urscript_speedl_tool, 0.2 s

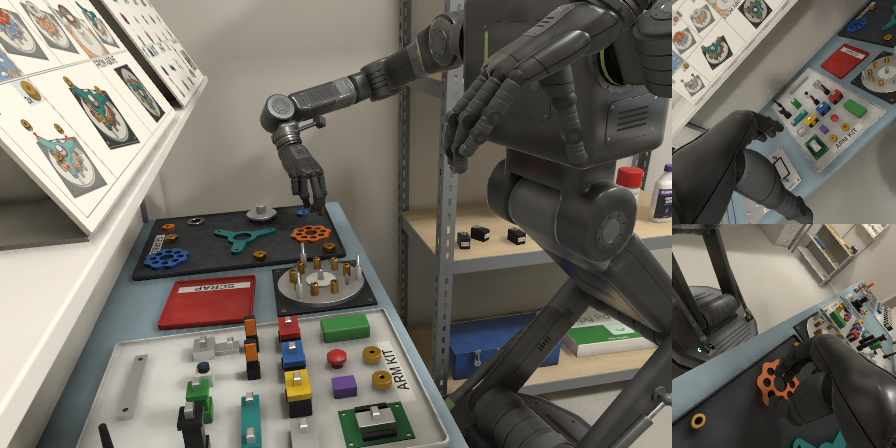R -72 391 1082, 1 100 -5, 54 -4 -84, 23, tips 15 28 124, 23 66 126, 7 66 125, -10 40 66, -21 39 60. L 172 132 489, 1 100 0, 100 -1 -3, 96, tips 15 12 123, 21 -106 124, 4 -106 125, -13 -107 122, -28 -104 102. Base. Camera 1185, -2 38 93, 100 4 0

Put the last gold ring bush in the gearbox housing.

speedl(in_tool([0.109, -0.117, 0.013, 0.06, 0.02, -0.70]), a=5) # right
rq_move(193) # right
set_thumb([0.000, 0.000, 0.000]) # right
set_index([0.000, 0.000, 0.000]) # right
set_middle([0.000, 0.000, 0.000]) # right
set_ring([0.000, 0.000, 0.000]) # right
set_little([0.000, 0.000, 0.000]) # right
speedl(in_tool([0.000, 0.000, 0.000, 0.00, 0.00, 0.00]), a=5) # left
rq_move(0) # left
set_thumb([0.000, 0.000, 0.000]) # left
set_index([0.000, 0.000, 0.000]) # left
set_middle([0.000, 0.000, 0.000]) # left
set_ring([0.000, 0.000, 0.000]) # left
set_little([0.000, 0.000, 0.000]) # left
set_base([0.000, 0.000, 0.00])
